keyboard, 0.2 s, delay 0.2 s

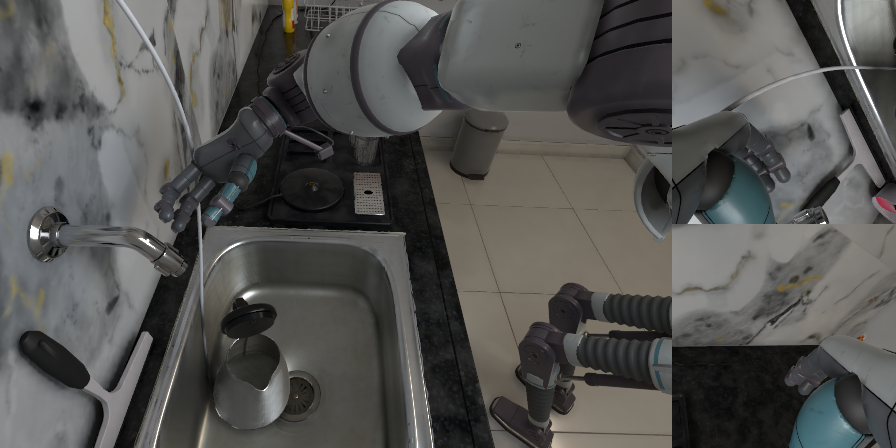R 131 235 1047, 0 100 0, -70 0 72, 119, tips 21 -14 152, 30 130 154, 6 130 155. L -185 399 388, -27 19 -94, 83 -45 -33, 53, tips 21 -21 153, 30 -95 154, 5 -95 154. Camera 1513, 3 72 69, 100 -4 0

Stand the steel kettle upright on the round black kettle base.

R> w1 L> d9 f8 w5 i8 j8 x8 thumb 1 -5 0 index 0 3 0 middle 0 2 0
